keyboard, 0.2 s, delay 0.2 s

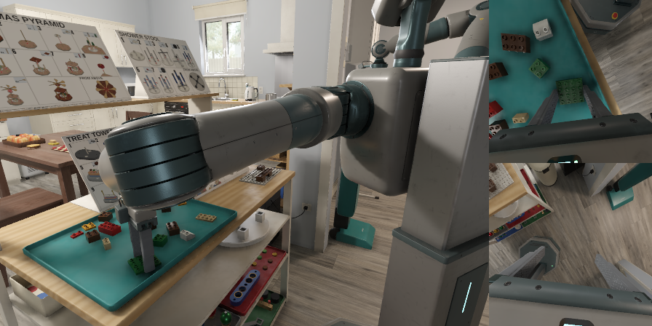R 581 153 1256, 0 100 0, 91 0 42, 128. L -261 438 595, 0 100 0, 64 0 -77, 62. Base. Camera 458, 0 30 95, 100 1 0

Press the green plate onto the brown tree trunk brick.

L> r11 x10
